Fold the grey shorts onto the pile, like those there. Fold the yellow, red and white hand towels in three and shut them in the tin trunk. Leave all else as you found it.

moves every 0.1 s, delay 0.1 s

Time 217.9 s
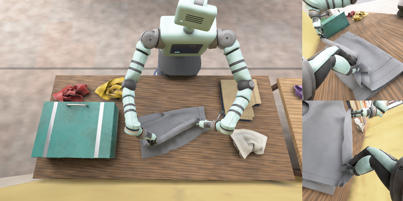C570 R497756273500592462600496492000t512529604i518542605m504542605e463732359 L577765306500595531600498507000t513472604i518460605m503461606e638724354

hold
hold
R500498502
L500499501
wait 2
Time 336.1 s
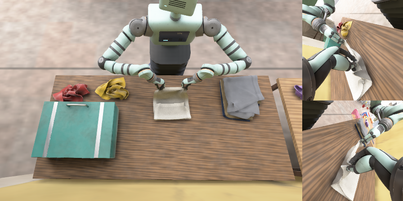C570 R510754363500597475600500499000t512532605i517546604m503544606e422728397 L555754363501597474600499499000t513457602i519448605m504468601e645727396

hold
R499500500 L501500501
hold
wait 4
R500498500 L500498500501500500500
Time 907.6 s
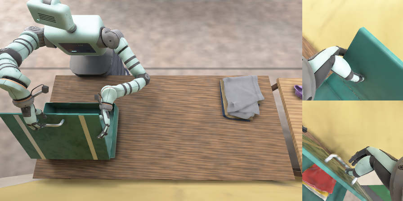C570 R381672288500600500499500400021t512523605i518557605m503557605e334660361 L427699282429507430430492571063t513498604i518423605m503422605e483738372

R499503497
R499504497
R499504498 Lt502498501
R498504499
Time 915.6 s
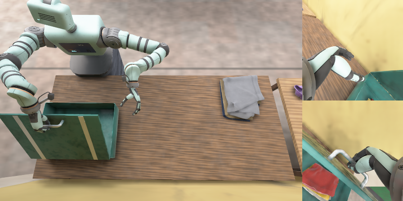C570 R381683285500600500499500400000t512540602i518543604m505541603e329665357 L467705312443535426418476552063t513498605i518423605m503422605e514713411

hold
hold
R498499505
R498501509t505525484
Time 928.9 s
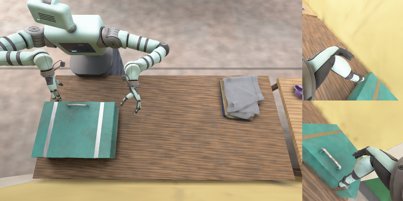C570 R366713340501599489511489401081t513490603i518588605m504590605e288662368 L467705312442535426418476552063t513498605i518423605m503422605e514713411

R482490511497496500500
R481491511497496500500
R481491511498497500500
R482493511498497500500
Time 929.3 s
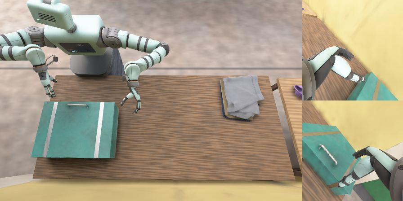C570 R358709345502599485516485403081t513490603i518588605m504590605e278662375 L466705312442535426418476552063t513498605i518423605m503422605e514713411

R484495511498497500500e482511510
R489497510499497501500e487540486
R490497506500498500500e494565470
R491497500500500499500e497551479
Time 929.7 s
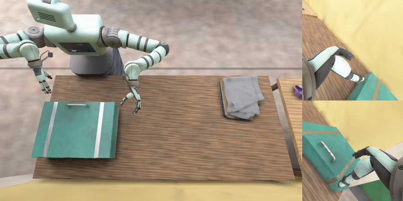C570 R353708349503598483521483404081t513490603i518588605m504590606e272677372 L467705313442535426418476552063t513498605i518423605m503422605e514713411

R495498499e501520492
hold
hold
hold
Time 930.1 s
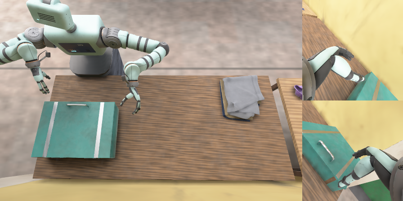C570 R352707348503598483520482404081t513490603i518588605m504590606e272682370 L466705313442535426418476552063t513498605i518423605m503422605e514713411

hold
R499500500
R499500500
hold
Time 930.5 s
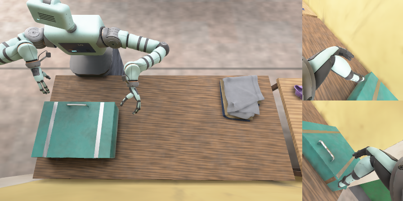C570 R352708348503598483520483404081t513490603i518588605m504590606e272682370 L466705312442535426418476552063t513498605i518423605m503422605e514713411

R500499502
hold
hold
hold
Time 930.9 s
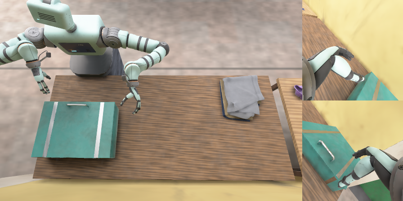C570 R352708348503598483520483404081t513490603i518588605m504590606e272682370 L466705312442535426418476552063t513498605i518423605m503422605e514713411

hold
hold
hold
hold
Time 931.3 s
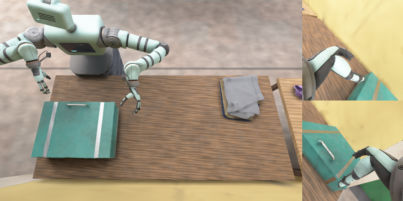C570 R352708348503598483520483404081t513490603i518588605m504590606e272682370 L466705312442535426418476552063t513498605i518423605m503422605e514713411

hold
hold
hold
hold
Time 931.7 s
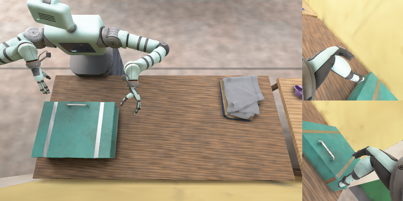C570 R352708348503598483520483404081t513490603i518588605m504590606e272682370 L466705312442535426418476552063t513498605i518423605m503422605e514713411

done
